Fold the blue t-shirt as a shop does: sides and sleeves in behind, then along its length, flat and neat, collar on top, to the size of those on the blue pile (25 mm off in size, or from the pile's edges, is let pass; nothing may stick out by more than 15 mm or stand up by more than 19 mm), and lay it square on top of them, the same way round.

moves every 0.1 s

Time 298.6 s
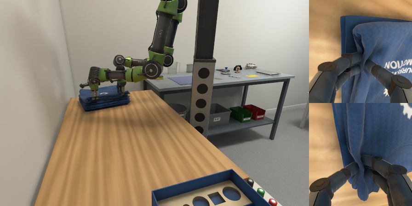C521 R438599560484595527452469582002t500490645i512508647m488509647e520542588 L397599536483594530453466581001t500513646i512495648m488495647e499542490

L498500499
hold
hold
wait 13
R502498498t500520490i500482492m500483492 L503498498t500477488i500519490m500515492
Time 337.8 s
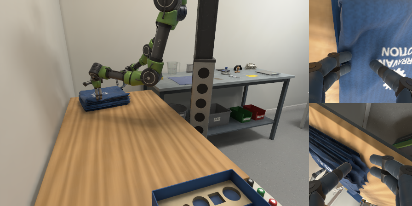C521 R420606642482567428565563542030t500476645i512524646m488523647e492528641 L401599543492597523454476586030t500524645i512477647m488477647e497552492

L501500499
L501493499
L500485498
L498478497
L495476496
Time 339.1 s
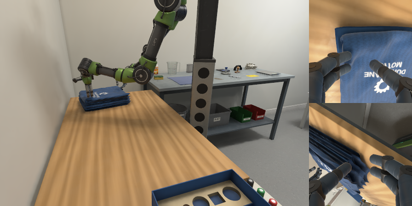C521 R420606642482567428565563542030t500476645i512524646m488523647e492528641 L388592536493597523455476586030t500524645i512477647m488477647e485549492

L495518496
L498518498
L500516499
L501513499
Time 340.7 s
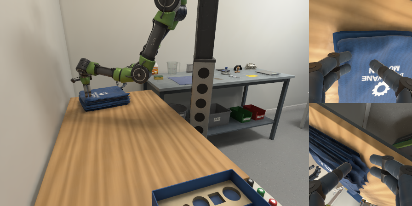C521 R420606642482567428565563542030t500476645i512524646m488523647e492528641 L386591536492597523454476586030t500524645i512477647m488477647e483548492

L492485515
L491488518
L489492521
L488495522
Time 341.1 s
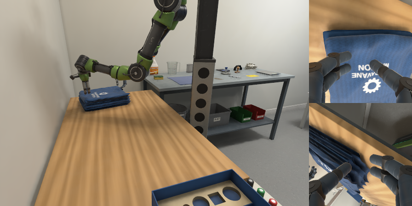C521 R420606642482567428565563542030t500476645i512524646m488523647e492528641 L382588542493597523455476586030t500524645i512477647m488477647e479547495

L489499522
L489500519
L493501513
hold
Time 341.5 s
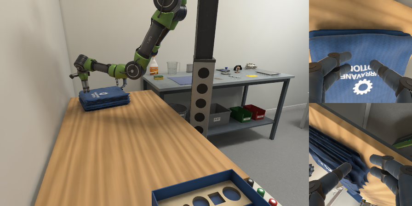C521 R420606642482567428565563542030t500476645i512524646m488523647e492529641 L379588548493597523455476586030t500524645i512477647m488477647e475544498

hold
hold
hold
L501499495498500500500t500508500i500493500m500492500
L501500490497499499500
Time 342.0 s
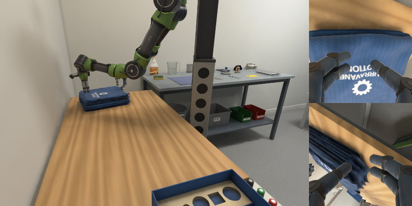C521 R420606642482567428565563542030t500476645i512524646m488523647e492529641 L379588548493597522455477586037t500528646i512474647m488474647e475544498

L501502486495499498500i500494500m500494500
L501505484493499498500
L501509485492499498500
L501513487492499498500
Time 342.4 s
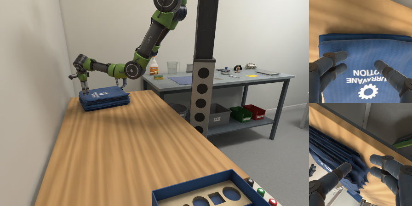C521 R420606642482567428565563542030t500476645i512524646m488523647e492529641 L379590543495599515453484587045t500532645i512470647m488470647e474544498

L501516490491499498500
L501519492491499498500
L501521495491499498500
L501521497492499498500
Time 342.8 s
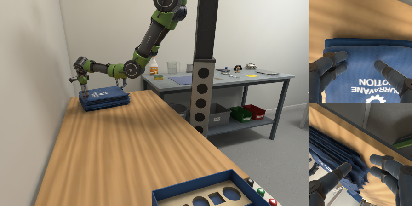C521 R420606642482567428565563542030t500476645i512524646m488523647e492529641 L379596541497600506452493587045t500532645i512470647m488470647e473543499

L501519498493499498500
L501516499494499498500
L501510499495499499500
hold
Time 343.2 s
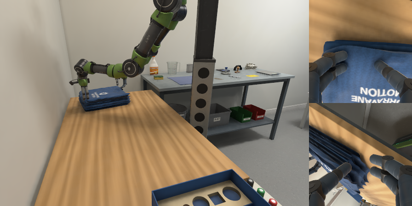C521 R420606642482567428565563542030t500476645i512524646m488523647e492529641 L379601541499600499451500587045t500532645i512470647m488470647e471542500

Lm500499500
L502500499i500499500
L501494499
L501486499
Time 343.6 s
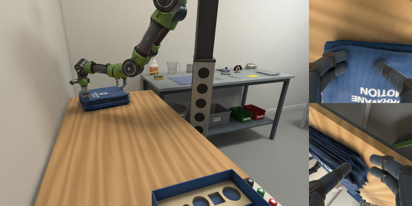C521 R420606642482567428565563542030t500476645i512524646m488523647e492528641 L379600541499600498451501587045t500532645i512470647m488470646e471541501

L499479502
L497476507m500499500
L491478517
L486483527
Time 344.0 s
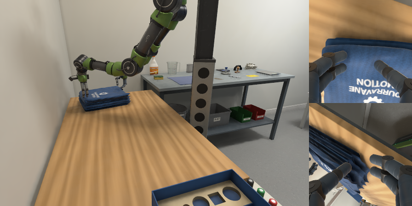C521 R420606642482567428565563542030t500476645i512524646m488523647e492529641 L377594544499600498451501587046t500532645i512469647m488469647e470541502

L479489536
L476494542
L476500542
L478504538
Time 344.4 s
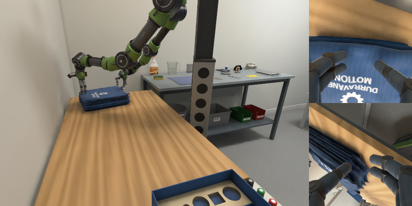C521 R420606642482567428565563542030t500476645i512524646m488523647e492529641 L370592556499600498451501587046t500532645i512469647m488469646e461533509

L485510528
L491514517
L496518508
L499518503
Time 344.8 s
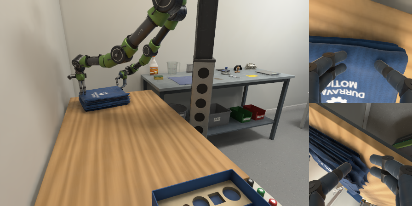C521 R420606642482567428565563542030t500476645i512524646m488523647e492529641 L366597563499600498451501587046t500532645i512469647m488469646e454525514

L500516500
L501513499
L501508499
hold
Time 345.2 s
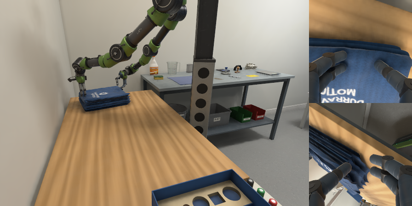C521 R420606642482567428565563542030t500476645i512524646m488523647e492529641 L366601563499600499451501587045t500531645i512469647m488469646e453523515

hold
L502500498
L502495498
L502489498
L502485498501500500500
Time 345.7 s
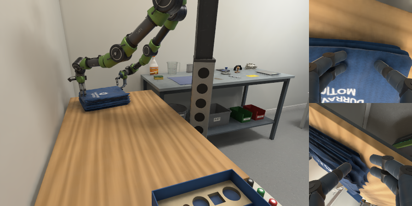C521 R420606642482567428565563542030t500476645i512524646m488523647e492529641 L366600563499600499451501587045t500531645i512469647m488469646e453523514

L502483498503500500500
L503482498504500501500
L504481497504500501500
L506479497505500501500
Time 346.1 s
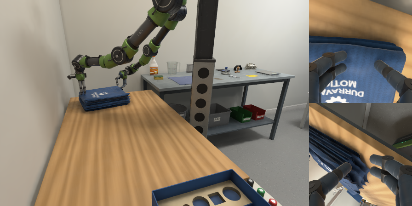C521 R420606642482567428565563542030t500476645i512524646m488523647e492529641 L366595563498600502451498587046t500532645i512469647m488469646e456527513

L508479497505500501500
L510481496505500501500
L511483496505500501500
L512486495505500501500
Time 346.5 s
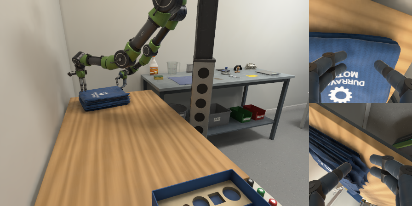C521 R420606642482567428565563542030t500476645i512524646m488523647e492529641 L369589562497600507451492587046t500532645i512469647m488469646e460531510

L514489495505500500500
L513491495505500500500
L512494495504500500500
L509496496
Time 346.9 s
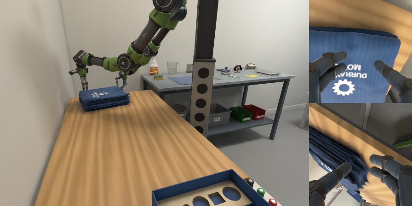C521 R420606642482567428565563542030t500476645i512524646m488523647e492529641 L372586561496599512451488586046t500532645i512469647m488469646e464535507

hold
hold
hold
hold
R501494499501500500500t500496500i500504500m500505500 L502496498501501501500t500504500i500496500m500496500
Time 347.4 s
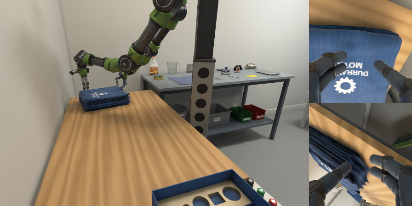C521 R420606642482567428565563542030t500476645i512524646m488523647e492529641 L374586561496599513451487586046t500532645i512469647m488469646e465536507

R502488499503501501500t500487500i500512500m500513500 L503493497t500513500i500487500m500487500
R503483498504501501500t500486500i500514500m500514500 L504489496500502501500t500521500i500479500m500480500
R504479497505501502500 L506486495500502501500t500525500i500475500m500475500
R505476497505501502500t500495500 L507484493500502502500t500525500i500478500m500478500
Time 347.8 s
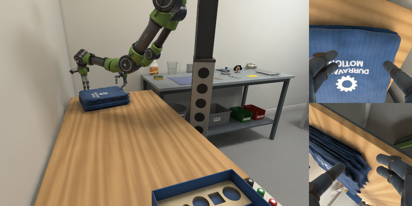C521 R420602643481569430565562543056t500463645i512536646m488536647e498536634 L374583560495599513452486587084t500551646i512450647m488450647e466537506

R505475498505501502500 L509483493500502502500t500523500i500479500m500479500
R506473498505501502500 L510482491500502502500
R506473498505501502500m500501500 L512483491500502501500t500508499i500490499m500490499
R505479498 L509487492
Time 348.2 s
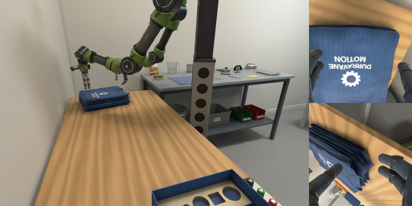C521 R422595643479573435564561546059t500461645i512538646m488537647e505542628 L377578558494599513454485588126t500574646i512429647m488429647e469539505

L506492495t500501500m500497500
R502494499501500500500
R501498499 Li500499500
hold
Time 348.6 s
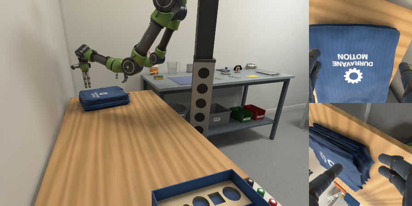C521 R422592642478574436564560547060t500461645i512538646m488538647e506543627 L378576557494599514455485588126t500575646i512427646m488426647e470540504

hold
R503491499502500501500t500496500i500504500m500504500 L507493495500501501500
R506482498504500501500t500487500i500513500m500513500 L512488491500502501500
R509475498506501502500t500480500i500520500m500520500 L518484486500502502500
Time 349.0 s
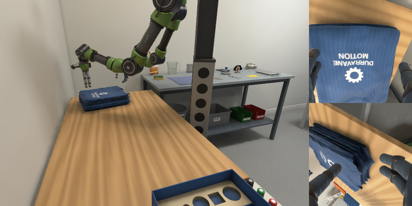C521 R423590643478575437564560548068t500457646i512542647m488542647e507544626 L379575556493599513456485588126t500575646i512426646m488426647e471541504

R511472497506501502500t500476500i500523500m500521500 L521482484500503502500
R512472497506501502500t500476500i500522501m500525500 L524482482500503502500
R512473497507501502500t500484500m500518499 L526482481500503502500
R513475497507501502500t500491499i500510499 L528484480
